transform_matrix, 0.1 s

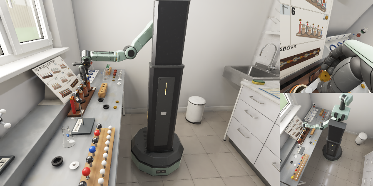R 46 695 164, 4 3 -100, 88 48 5, 30, tips 19 31 149, 31 81 150, 8 81 150, -13 48 80. Base. Camera -1231 273 627, 90 -6 -44, -6 -100 1
matrix: -0.478 0.877 0.045 0.046 0.878 0.478 0.025 0.695 0.001 0.051 -0.999 0.164; gripper: 0.030; thumb: 0.019 0.031 0.149; index: 0.031 0.081 0.150; middle: 0.008 0.081 0.150; ring: -0.013 0.048 0.080
base: 0.000 0.000 0.000

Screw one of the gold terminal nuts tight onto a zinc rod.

matrix: -0.520 0.853 0.043 0.046 0.854 0.519 0.027 0.694 0.001 0.051 -0.999 0.163; thumb: 0.019 0.032 0.149; ring: -0.013 0.048 0.079
